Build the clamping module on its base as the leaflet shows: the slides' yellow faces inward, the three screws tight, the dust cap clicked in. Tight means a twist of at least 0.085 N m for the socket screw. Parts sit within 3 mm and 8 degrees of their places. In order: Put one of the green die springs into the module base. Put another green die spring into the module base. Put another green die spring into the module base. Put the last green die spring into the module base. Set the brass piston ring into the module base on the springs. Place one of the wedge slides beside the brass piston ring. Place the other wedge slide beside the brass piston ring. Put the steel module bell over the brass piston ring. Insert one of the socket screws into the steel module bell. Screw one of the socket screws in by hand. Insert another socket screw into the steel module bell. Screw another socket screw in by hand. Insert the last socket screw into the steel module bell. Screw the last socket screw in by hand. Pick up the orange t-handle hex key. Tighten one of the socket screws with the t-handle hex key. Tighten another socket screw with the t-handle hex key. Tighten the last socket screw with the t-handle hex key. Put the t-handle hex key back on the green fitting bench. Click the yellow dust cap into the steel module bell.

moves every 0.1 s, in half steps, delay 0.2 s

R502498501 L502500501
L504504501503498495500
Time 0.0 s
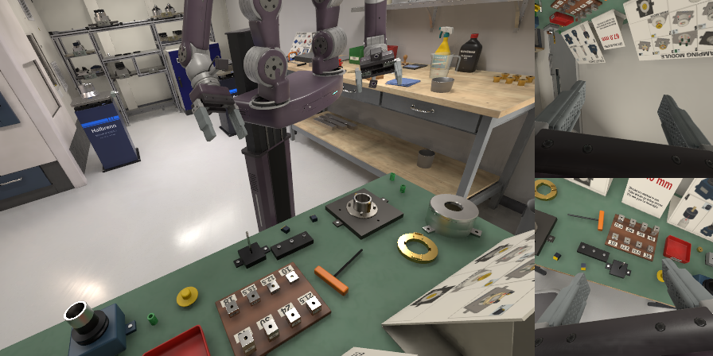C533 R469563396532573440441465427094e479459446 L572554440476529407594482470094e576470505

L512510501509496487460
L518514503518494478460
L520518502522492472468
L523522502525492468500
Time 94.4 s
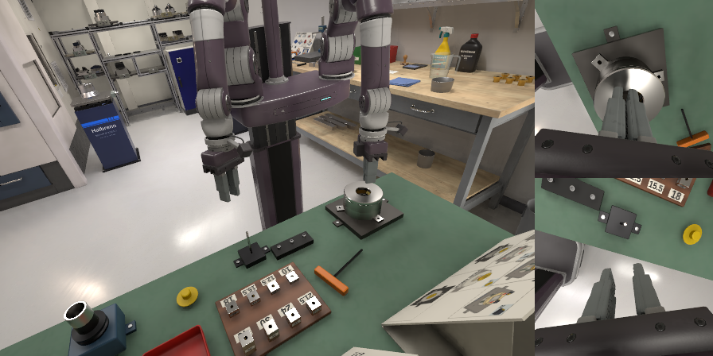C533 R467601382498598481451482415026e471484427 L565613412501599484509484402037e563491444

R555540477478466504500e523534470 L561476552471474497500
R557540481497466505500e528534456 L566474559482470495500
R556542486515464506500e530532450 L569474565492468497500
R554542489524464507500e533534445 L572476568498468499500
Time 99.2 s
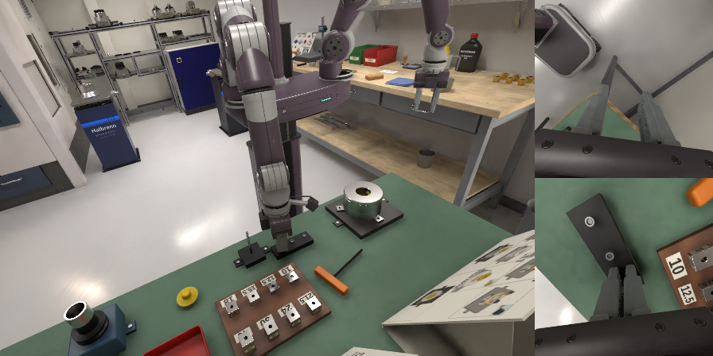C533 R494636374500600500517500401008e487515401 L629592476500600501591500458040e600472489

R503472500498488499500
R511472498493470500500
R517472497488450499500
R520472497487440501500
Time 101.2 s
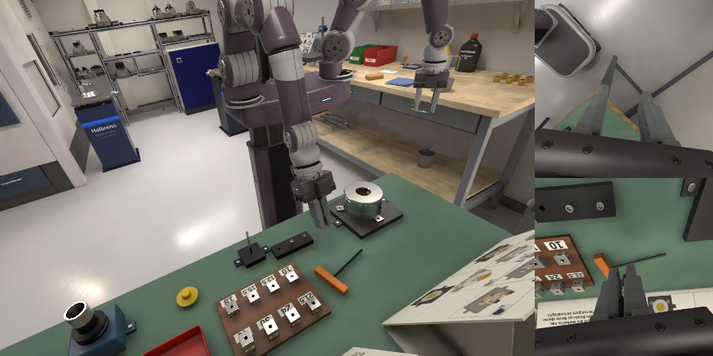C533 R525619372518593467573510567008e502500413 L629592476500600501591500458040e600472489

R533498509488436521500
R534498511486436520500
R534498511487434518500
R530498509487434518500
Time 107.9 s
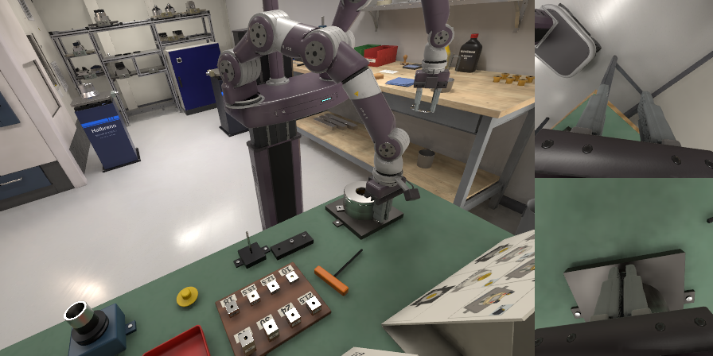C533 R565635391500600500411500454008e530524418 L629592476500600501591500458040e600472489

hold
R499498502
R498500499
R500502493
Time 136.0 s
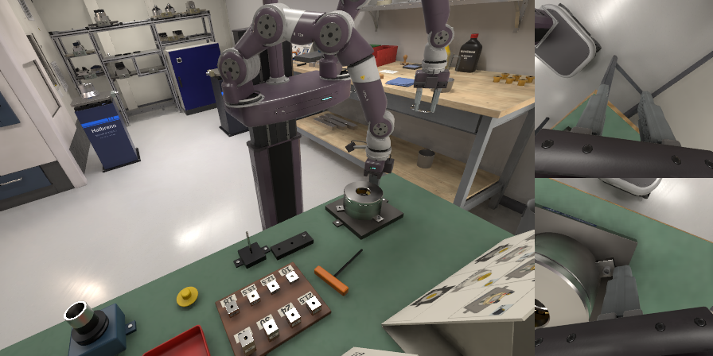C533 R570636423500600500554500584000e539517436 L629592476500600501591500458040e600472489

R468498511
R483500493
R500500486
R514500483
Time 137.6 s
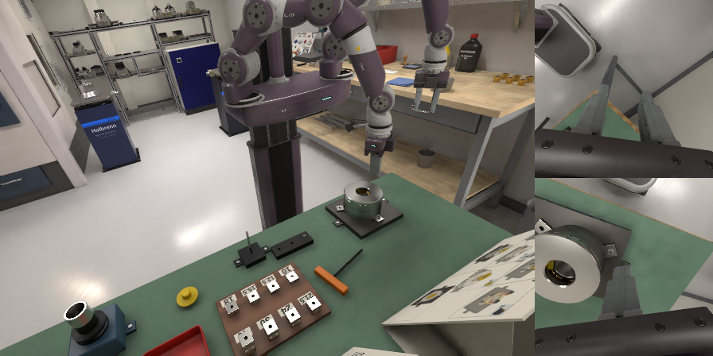C533 R568616422506600497556499583000e530497438 L629592476500600500591500458040e600472489

R440496453482514473500e460482477 Le499500502
R435496450481514475500e462488474
R424496444484516484500e460496467
R415498443491518496500e459498464
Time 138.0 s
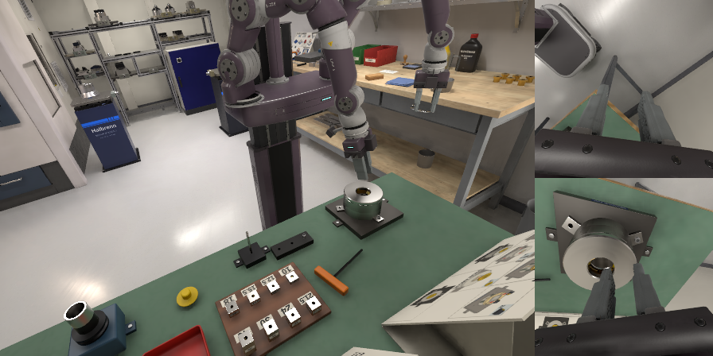C533 R556613412526595484563496577026e520493433 L629592476500600501591500458040e600472489

R411500442493518503500e458498463
R411500442495518507500e458500463
R413500444500518510500e456498462
R410502447507518515500e456498462
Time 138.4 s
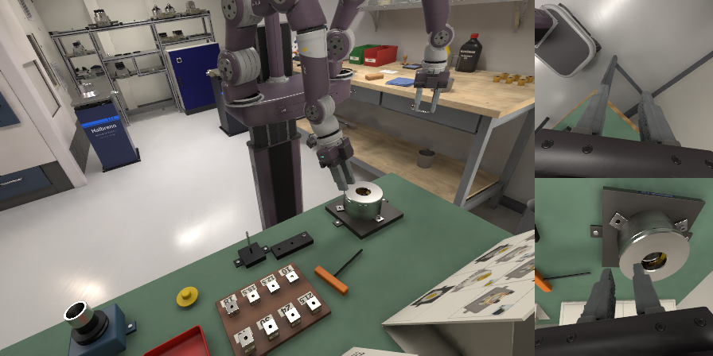C533 R536613398526593474574498568026e510492425 L629592476500600500591500458040e601472489

R416512453515516518500e464506458
R421524459522516521500e469518457
R433536467527516521500e474536460 Le497502500
R444544475529514518500e481546457
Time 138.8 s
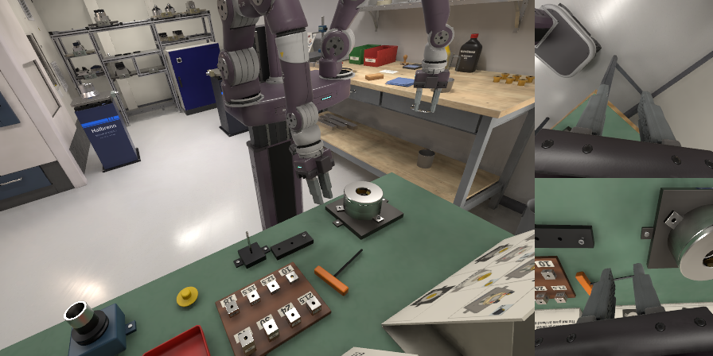C533 R519616388512598482582501558026e502493415 L629592476500600500591500458040e600472489

R457540482524512512500e484546460 Le501500498
R469532488516508509500
R483518496508504506500
hold
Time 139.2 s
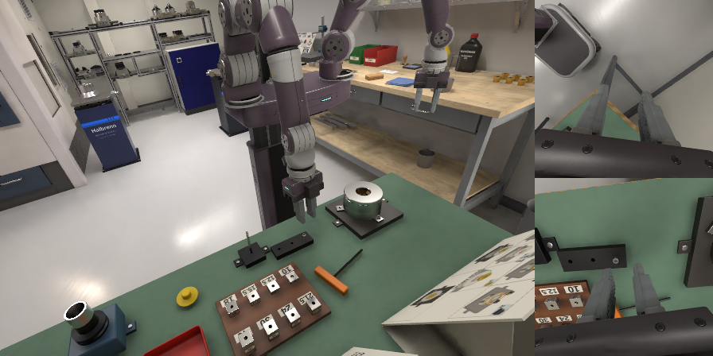C533 R510625383501600499586500551026e499502407 L629592476500600501591500458040e600472489

hold
hold
R497498500
hold
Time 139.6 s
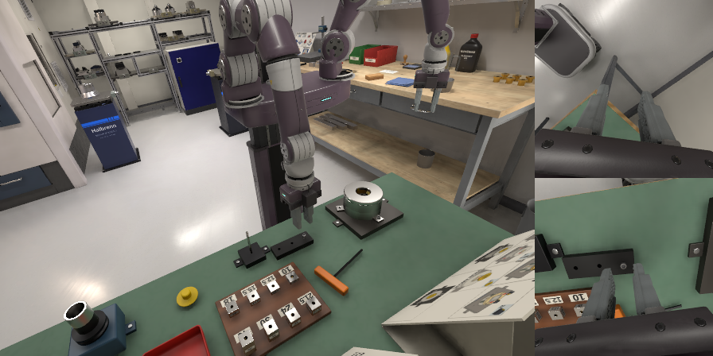C533 R509626383500600500586500550026e499503406 L629592476500600501591500458040e600472489

R497510500
R496528499
R496540499
R497542500
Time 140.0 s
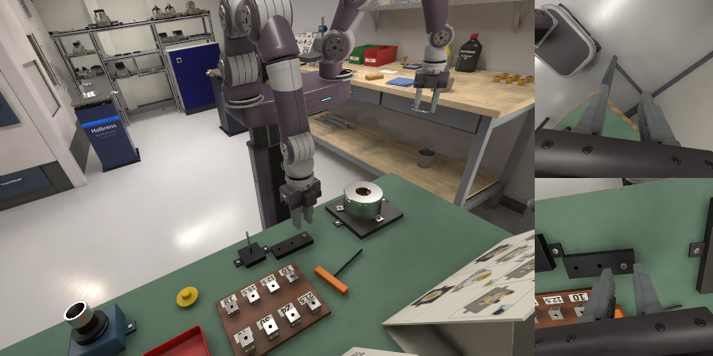C533 R509628383500600500586500550026e499506405 L629592476500600501591500458040e600472489

R497534500
R499524502
R499514502
R498506503
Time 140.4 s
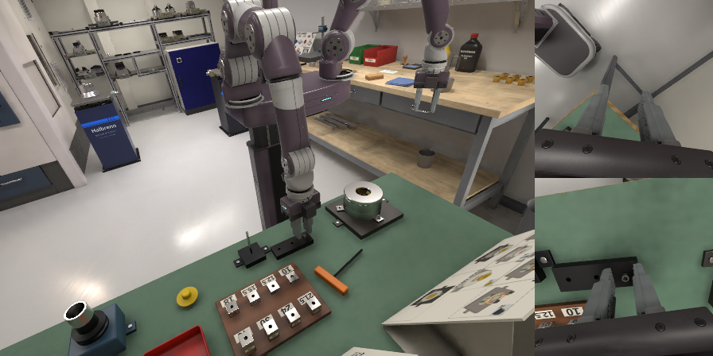C533 R509636383500600500586500550026e500513403 L629592476500600501591500458040e600472489

hold
hold
R499498502500500500474
hold
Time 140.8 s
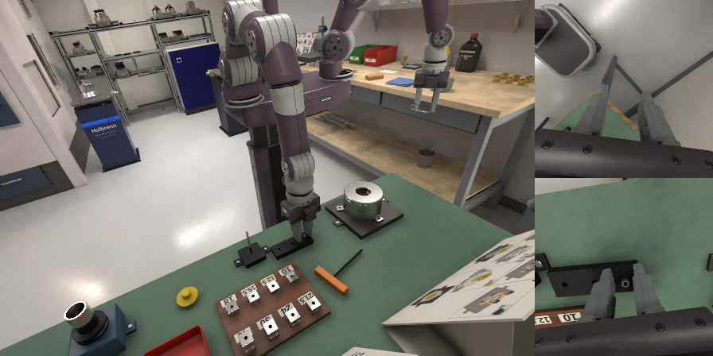C533 R509638383500600500586500550026e500514403 L629592476500600501591500458040e600472489

hold
hold
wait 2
R497482500
R499468502500498500500
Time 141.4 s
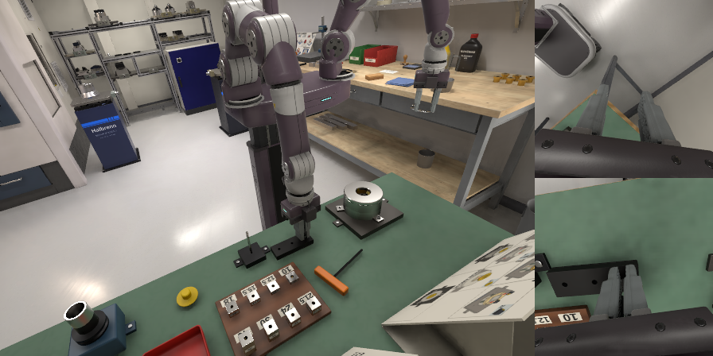C533 R509638383500600500586500550008e500514403 L629592476500600501591500458040e600472489

R505468506500494500500
R515472513500486500500
R535476530500464500500
R557476547500444500500
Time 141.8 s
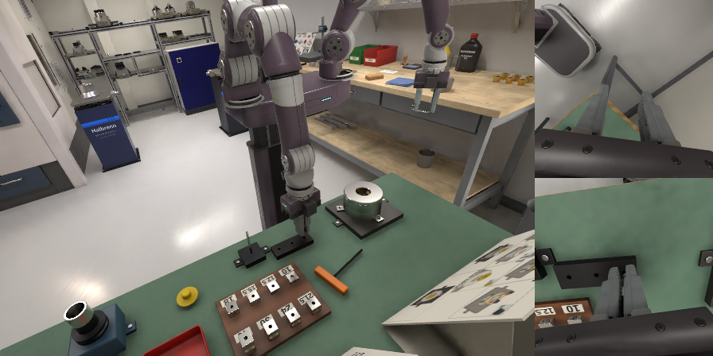C533 R510631384500600500583500555008e501508405 L629592476500600501591500458040e600472489

R569476558503434500500
R576476563503430500500
R577474561501430498500
R571476559501432498500
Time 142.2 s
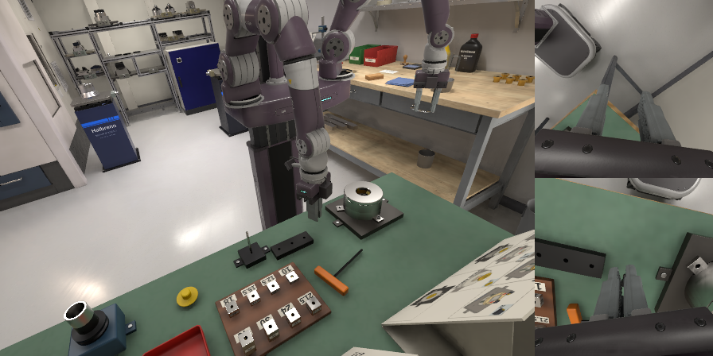C533 R523627394499600500554500584008e511503414 L629592476500600501591500458040e600472489

R557480547501444498500
R541484536501458498500
R521492519501478498500
R505498506
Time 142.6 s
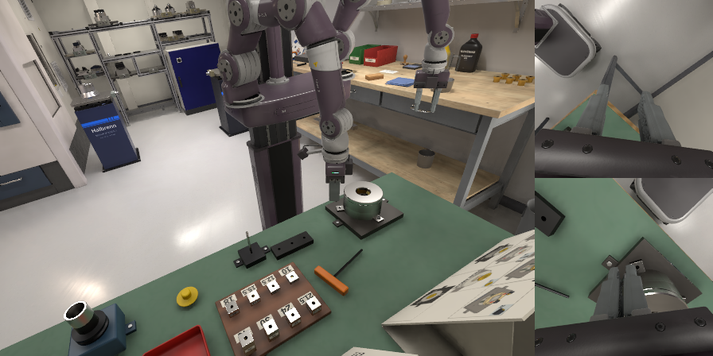C533 R538622407500600500507500600008e519499423 L629592476500600501591500458040e600472489

hold
R497498500500498500500
hold
R497498500500500500500
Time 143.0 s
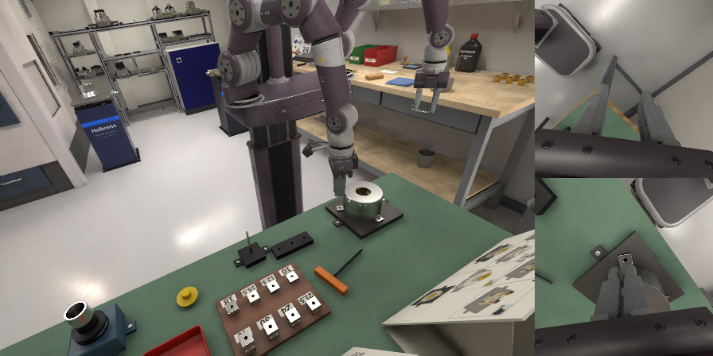C533 R539622407500600500504500600008e519499424 L629592476500600501591500458040e600472489

R497502500
R496516502
R494530505500502500500
R495538504
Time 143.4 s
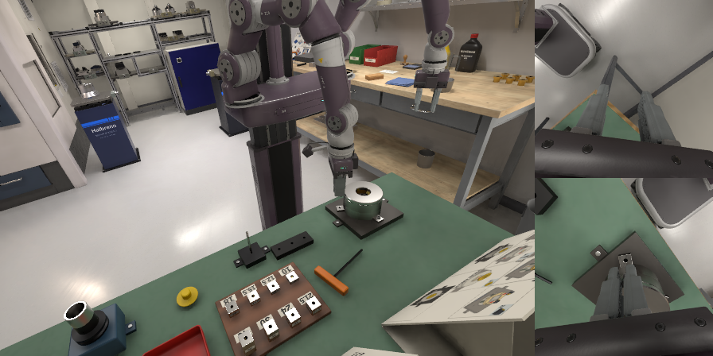C533 R539623407500600500504500600008e520501423 L629592476500600501591500459040e600472489

R496538502
R496530502
R497520500
R497514500
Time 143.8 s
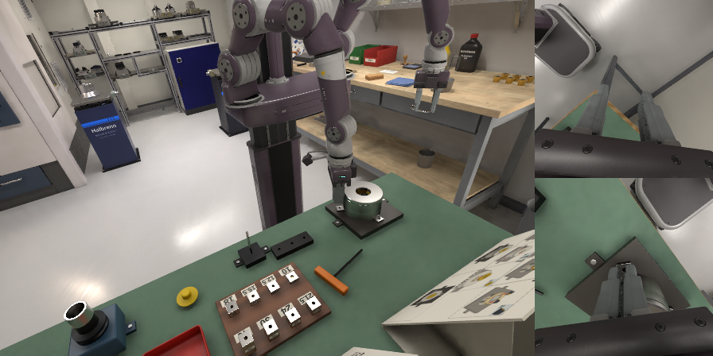C533 R538632408499600501505499600008e522508422 L629592476500600501591500458040e600472489

R497512500
R497512500
R497510500
hold
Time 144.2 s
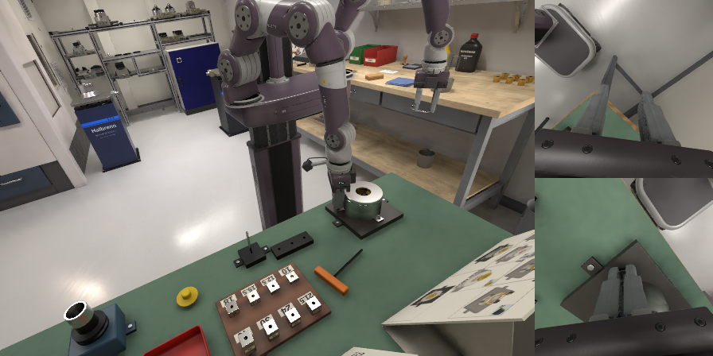C533 R538635408500600500505500600008e523511421 L629592476500600501591500458040e600472489

hold
hold
R497502500
R497498500
R500498500
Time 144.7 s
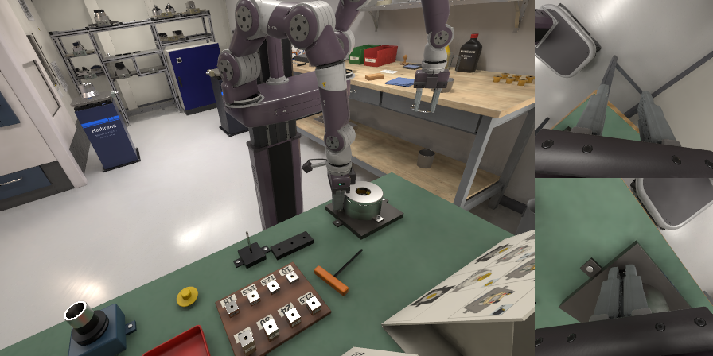C533 R538635408500600500505500600008e523511421 L629592476500600501591500458040e600472489

R501500498
hold
R500498500
R500498500
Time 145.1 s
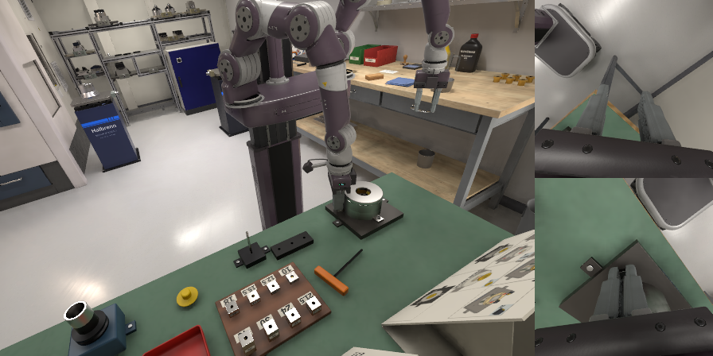C533 R538635408500600500505500600008e523511421 L629592476500600501591500458040e600472489

R500498503
R497498505
R495498507
R494498505
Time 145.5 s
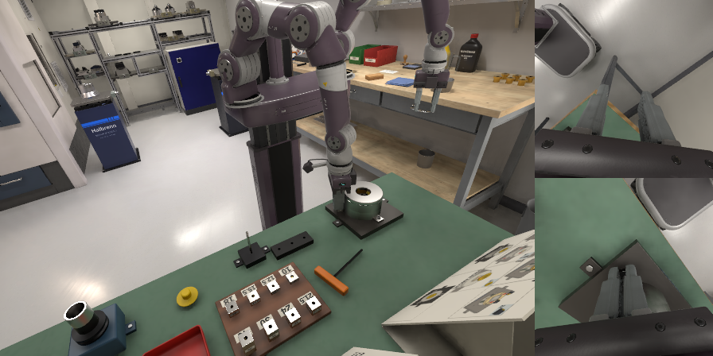C533 R538635408500600500505500600008e523511421 L629592476500600501591500458040e600472489

R492498501
R490498500
R494500498500500500500
R497500498
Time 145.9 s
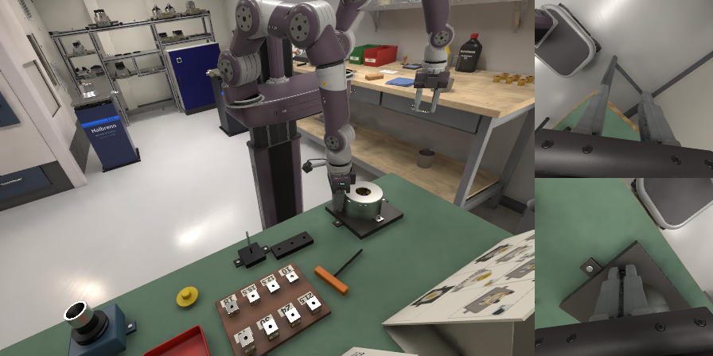C533 R538635408500600500505500600008e522510421 L629592476500600500591500459040e600472489

R500500497
hold
R499502502
R498502503
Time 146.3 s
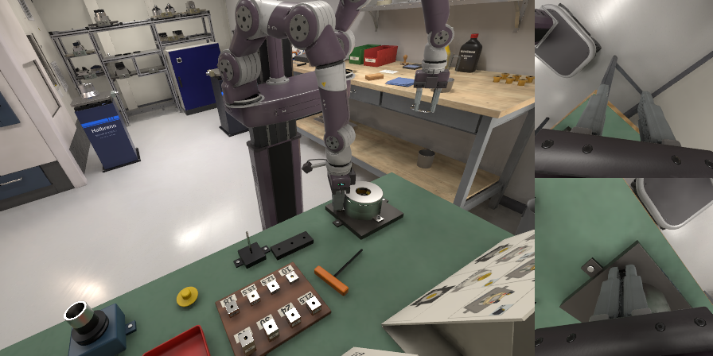C533 R538635408500600500505500600009e523511421 L629592476500600501591500458040e600472489

hold
R497500500
hold
hold
hold
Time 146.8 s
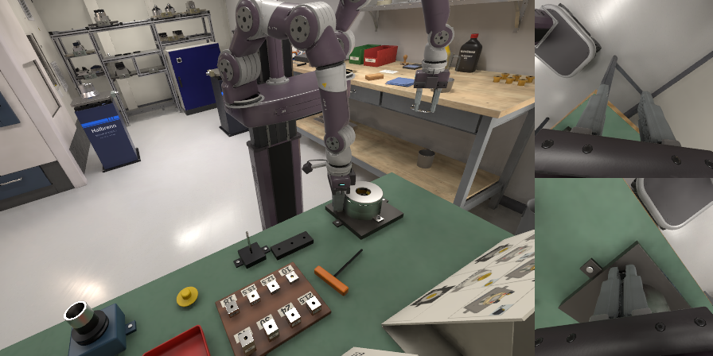C533 R538636408500600500505500600008e523511421 L629592476500600501591500458040e600472489

R497500500500500500515
R497500500500500500509
hold
hold
R496498502
